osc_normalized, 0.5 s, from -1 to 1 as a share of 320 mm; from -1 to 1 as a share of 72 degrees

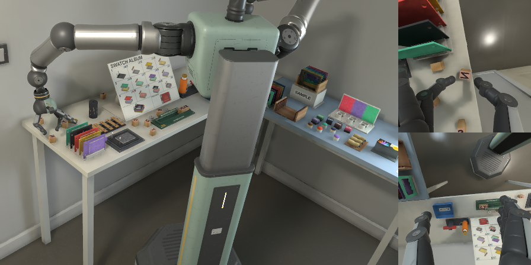R 409 -219 366, 0 0 -100, -50 86 0, 126, tips 0 -75 145, 23 74 147, 0 74 147, -23 74 147. L 303 640 63, -17 -16 -97, -28 95 -11, 35, tips 0 27 145, 23 -102 129, 0 -26 147, -23 -103 129. Base. Camera -1231 642 1074, 77 -35 -54, -32 -94 15

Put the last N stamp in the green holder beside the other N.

[0.001, 0.000, 0.000, 0.000, 0.000, 0.000, -1.00, 0.000, 0.000, 0.000, 0.000, 0.000, 0.000, 0.000, 0.000, 0.000, 0.000, 0.000, 0.000, -0.012, -0.002, -0.086, 0.000, 0.000, 0.000, 0.60, 0.000, -0.016, 0.000, 0.000, 0.000, 0.000, 0.000, 0.018, 0.000, 0.000, 0.000, 0.000, 0.000, 0.000, 0.000]
